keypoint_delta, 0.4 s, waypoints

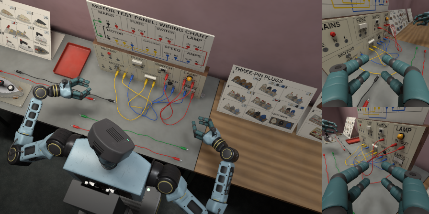R 211 1471 538, -57 29 77, 81 0 59, 22, tips 19 -19 131, 19 19 131, -19 20 131, -19 -19 131. L -331 1471 721, 92 30 27, 28 0 -96, 23, tips 19 20 131, 19 -20 131, -19 -19 131, -19 19 131. Base. Camera 1682, 2 92 39, 100 -2 0

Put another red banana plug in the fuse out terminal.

R496498498504501502496500497t500500500i500500500m500500500r500500500 L496500498500499504502499496t500500500i500500500m500499501r500500500 B446521500
